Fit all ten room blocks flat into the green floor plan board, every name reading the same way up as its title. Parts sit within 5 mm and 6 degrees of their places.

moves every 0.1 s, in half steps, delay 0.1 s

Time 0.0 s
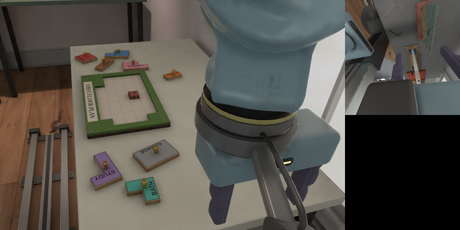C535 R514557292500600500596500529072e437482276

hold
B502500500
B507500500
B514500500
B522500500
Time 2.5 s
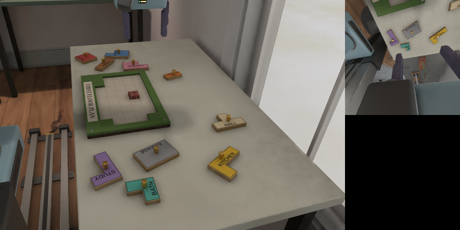C535 R478557410500600500596500528072e402482391

B541500499
B534501500
B527501500
B521500500
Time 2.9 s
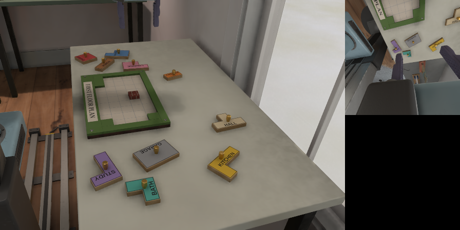C535 R472557426501600500596500528072e396482408

B514500500
hold
hold
hold
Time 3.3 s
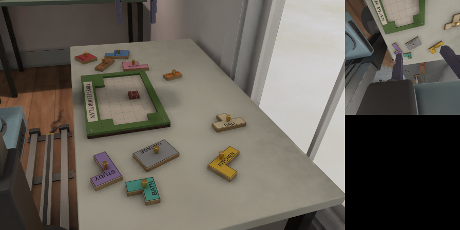C535 R471557431501600500596499528072e394482415

hold
hold
hold
R504506498500500500460
R510514494500500500460
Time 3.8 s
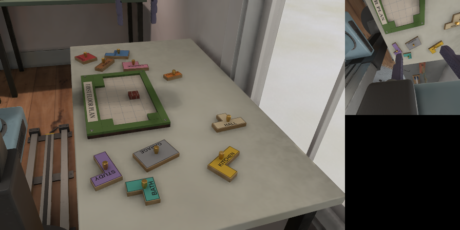C535 R471557430501600500596499528072e394482414

R518528489500500500460
R523538485500500500464
R535548481
R545554474
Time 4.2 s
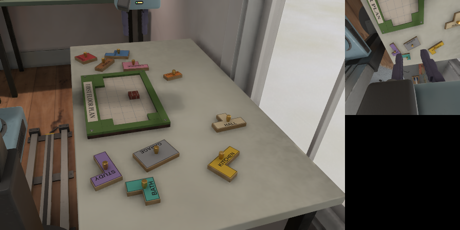C535 R476564428500600500596500528028e399483417

R553558468
R561556464
R569556462
R573558459
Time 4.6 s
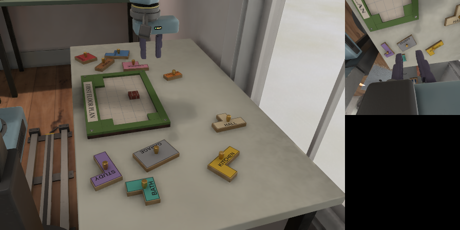C535 R488577420500600500596500528026e412489422

R573556457
R573556457
R573556457
R573556457
